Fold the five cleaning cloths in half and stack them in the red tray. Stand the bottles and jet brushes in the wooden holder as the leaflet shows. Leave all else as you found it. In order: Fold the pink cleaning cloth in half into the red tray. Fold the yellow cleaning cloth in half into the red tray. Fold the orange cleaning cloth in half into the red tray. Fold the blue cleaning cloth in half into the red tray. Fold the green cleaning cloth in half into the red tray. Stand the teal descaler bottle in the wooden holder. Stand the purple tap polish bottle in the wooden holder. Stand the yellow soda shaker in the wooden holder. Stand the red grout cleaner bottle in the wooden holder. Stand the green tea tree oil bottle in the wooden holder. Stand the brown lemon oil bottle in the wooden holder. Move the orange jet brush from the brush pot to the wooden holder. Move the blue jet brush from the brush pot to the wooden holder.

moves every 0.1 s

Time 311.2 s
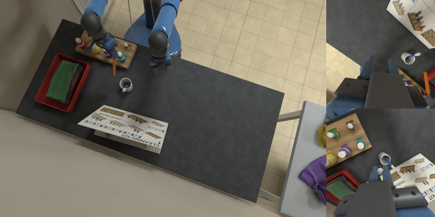C580 R435730364518597483580476446016e421703449 L495728340503599484401500483040e511695423

R483497514497517498500
R483497514497517498500
R483497515496517497500
R483498515496517497500
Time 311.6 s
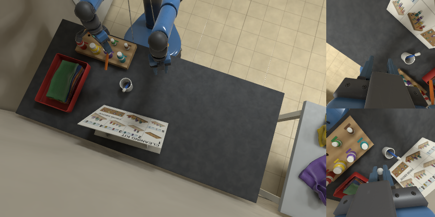C580 R427729371516595473562469428016e418709459 L495728340503599484401500483040e511695423

R483498514497516498500
R482497514497516498500
R483497515496517497500
R483498515496517497500
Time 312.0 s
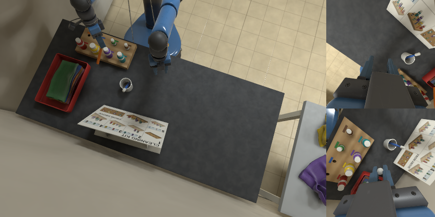C580 R420728377512593464540462417016e417713468 L495728340503599484401500483040e511695423

R483498515496517498500
R483497515496517498500
R483497515496517498500
R483498514496517497500
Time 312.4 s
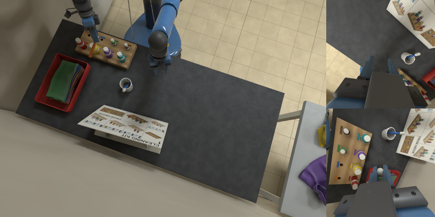C580 R412727384504590456516456412016e416716478 L495728340503599484401500483040e511695423

R484498514497516495500
R485498515497515494500
R486498515497514492500
R486498515498514490500
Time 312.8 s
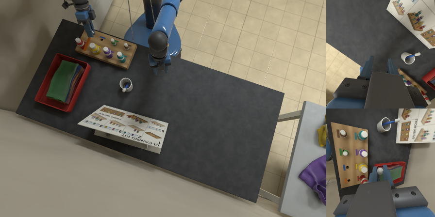C580 R405726391502587451490451413016e416717487 L495728340503599484401500483040e511695423

R487498515498514490500
R487499515498514490500
R487499514497514490500
R488499515497514490500
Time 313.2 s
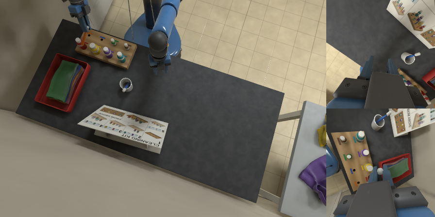C580 R399726397504585447464452420016e417718494 L495728340503599484401500483040e511695423

R489499515497514490500
R489499514498514490500
R488500514498514490500
R489500514497514490500
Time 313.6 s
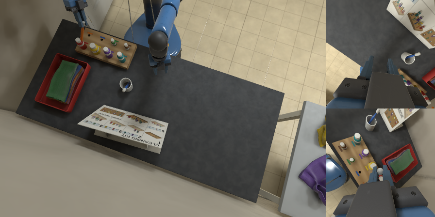C580 R395725403505582443443455431016e419718501 L495728340503599484401500483040e511695423

R490500513497514490500
R490500513498514490500
R490501512498514490500
R491502511497514490500
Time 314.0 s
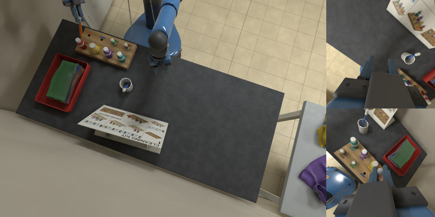C580 R390726409505579438423464448016e423718507 L495728340503599484401500483040e511695423

R491502511497514491500
R491502512498514491500
R489505515500513490500
R487511517502511489500
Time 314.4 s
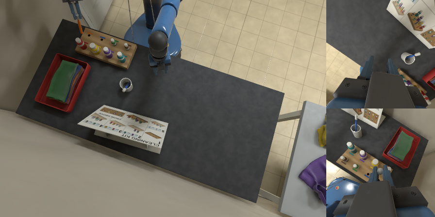C580 R385727416503576435408477469016e428717511 L495728340503599484401500483040e511695423

R485519519506510489500
R486527519508508489500
R490531514508507490500
R494529508507506492500
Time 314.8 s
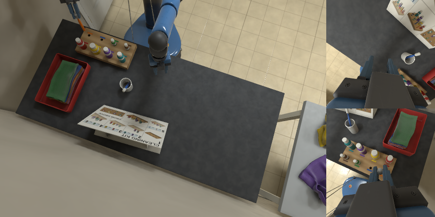C580 R380738423508581442402496481016e430717510 L495728340503599484401500483040e511695423

R498516504
R499504501
R500500500500500500500
hold
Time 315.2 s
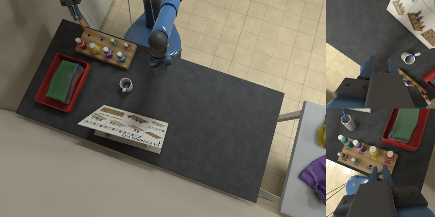C580 R379743424509582444401500483016e429717510 L495728340503599484401500483040e511695423

hold
R500501500500497500500
R500503501500494500500
R499506501500492500500
